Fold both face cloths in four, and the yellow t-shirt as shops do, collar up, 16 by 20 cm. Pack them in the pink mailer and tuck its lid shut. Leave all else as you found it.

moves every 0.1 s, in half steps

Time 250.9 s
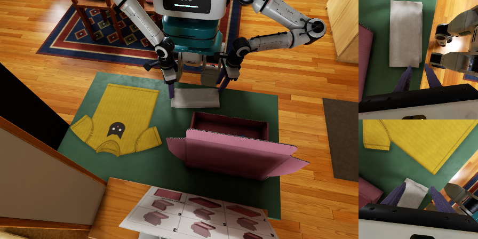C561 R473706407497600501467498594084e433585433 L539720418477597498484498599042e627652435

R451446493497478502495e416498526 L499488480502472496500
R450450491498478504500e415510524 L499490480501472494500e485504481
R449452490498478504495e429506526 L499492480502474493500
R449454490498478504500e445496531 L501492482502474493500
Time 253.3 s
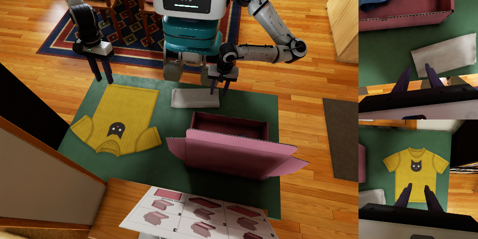C561 R410667390495598482404500529043e380597468 L536717406496600499401496513048e611664421

R465494485497486502497 L496500501504478499500
R474498490497490502500 L496500501502484499500
R484500492498492501500 L497500500502490499500
R492500496
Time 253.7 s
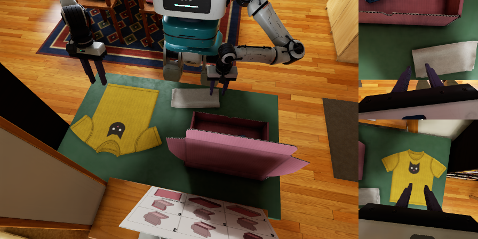C561 R405667387495598480402500521040e378598470 L535717406497600501400497502048e609666421

hold
hold
L499510498
L496522495
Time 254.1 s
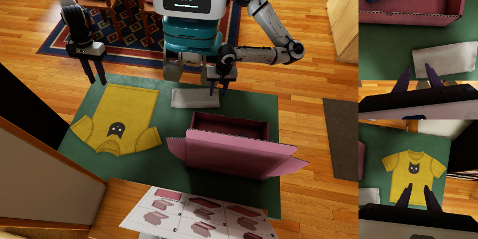C561 R405667387495598480402500521040e378599470 L535718406497600501400497502048e609666421

L495526497498502501500
L495524497
L496524495
L495524497
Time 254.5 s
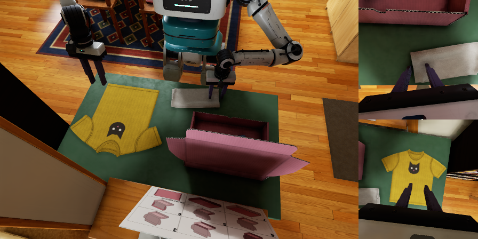C561 R405667387495598480402500521040e378599470 L534724405496600500400496503048e609668422

L496514498500502500500
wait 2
L500500500
hold
L500502500
L500504500
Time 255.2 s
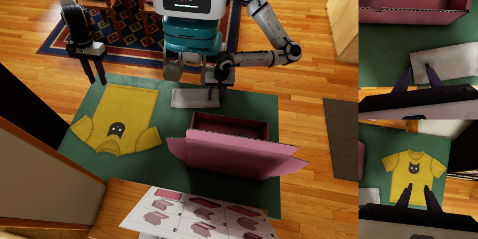C561 R405667387495598480402500521040e378599470 L533725405496600500400496504048e608669422

L500504500
hold
L500504500
hold
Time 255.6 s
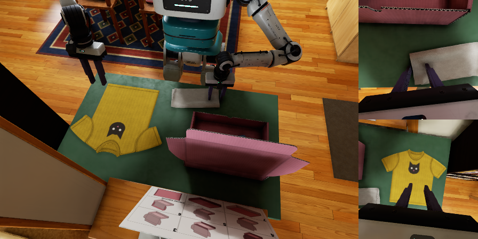C561 R405667387495598480402500521040e378599470 L533726405496600500400496504048e608669422

hold
hold
L498500501500500500493
L496500501
L493500501500500500486
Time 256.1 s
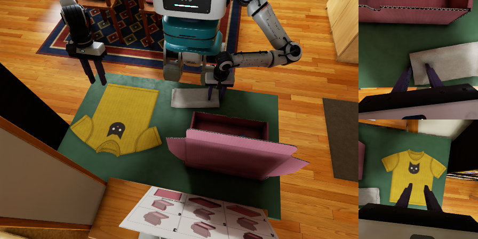C561 R405667387495598480402500521040e378599470 L533726405496600500400496504048e608669422

L492500499
L492500499500500500479
L493500501
L493502501500500500493
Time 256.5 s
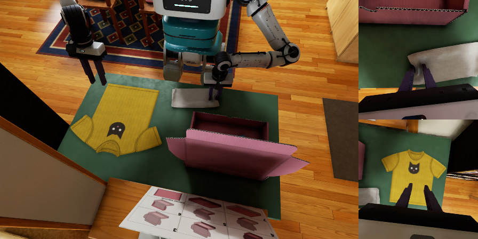C561 R405667387495598480402500521040e378599470 L531726405496600500400496504028e606670421

L493504501
L493506501500500500493
L493506501
L493506501500500500493
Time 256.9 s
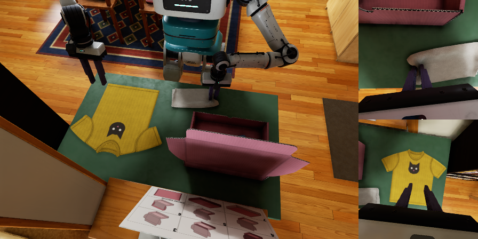C561 R405667388495598480402500521040e378598470 L530726405496600500400496504014e605671421

L488506502500500500493
L493506501
L496506501
hold
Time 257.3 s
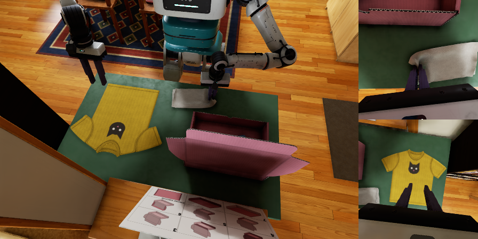C561 R405667388495598480402500521040e378599470 L528726405496600499400496504005e603671420

hold
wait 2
L494492499
L487480500
L476458499502500499495e472490471
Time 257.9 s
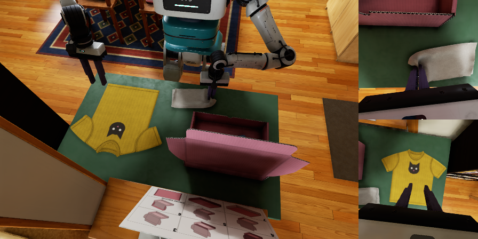C561 R405667387495598480402500521040e378599470 L527724405496600500400496504004e602671419

L469440496e463468453
L469432494500500497500e467450445
L475432491e472438448
L483430491e481430456
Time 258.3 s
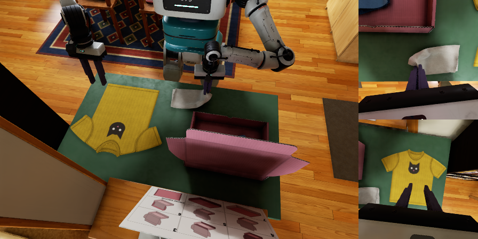C561 R405667387495598480402500521040e378599470 L520710403498600500400498504003e594662408

L488430489502500499500e486426463
R500500500 L493428488e488422469
L494426487502498499500e493422475
L498424484e495418481
